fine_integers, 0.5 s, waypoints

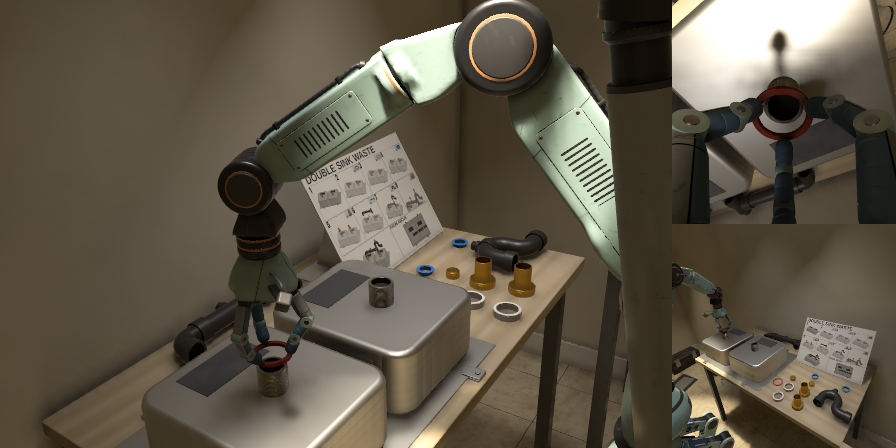R 427 238 204, 0 0 -100, 81 59 0, 44, tips 0 -30 146, 26 14 146, -26 15 146. Base. Camera -203 742 725, 64 -66 -39, -73 -68 -5
42738,23815,20442,-14186,-28022,9,4375,0,-2957,14572,2629,1424,14618,-2606,1517,14591,0,0,0

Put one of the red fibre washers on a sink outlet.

43008,23780,18940,-14267,-28057,-11,2936,0,-1867,14187,1124,623,14016,-1220,704,13997,7,20,0
